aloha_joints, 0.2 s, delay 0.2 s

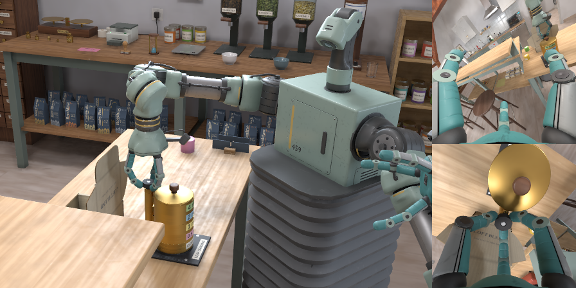R joints 97 34 -81 99 -127 127 168, 493 -156 179, -1 0 -100, 83 56 -1, 25, tips 0 -22 147, 16 10 146, -19 10 146. L joints 19 44 77 144 -101 120 -120, 269 339 344, 80 -60 -7, -60 -80 -4, 142, tips 0 82 147, 71 -41 147, -71 -41 147. Torso joints 350. Base. Camera 1044 874 801, -54 -74 -40, -82 58 4
[0.323, 0.771, 1.339, 2.511, -1.769, 2.090, -2.094, 1.00, 0.000, 0.082, 0.147, 0.071, -0.041, 0.147, -0.071, -0.041, 0.147, 1.692, 0.588, -1.417, 1.735, -2.218, 2.219, 2.924, 0.18, 0.000, -0.022, 0.147, 0.016, 0.010, 0.146, -0.019, 0.010, 0.146, 0.350, 0.000, 0.000, 0.000]

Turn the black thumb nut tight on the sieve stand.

[0.323, 0.771, 1.339, 2.511, -1.769, 2.089, -2.094, 1.00, 0.000, 0.082, 0.147, 0.071, -0.041, 0.147, -0.071, -0.041, 0.147, 1.692, 0.589, -1.418, 1.737, -2.219, 2.212, 2.914, 0.17, 0.000, -0.023, 0.147, 0.017, 0.010, 0.146, -0.019, 0.010, 0.146, 0.350, 0.000, 0.000, 0.000]
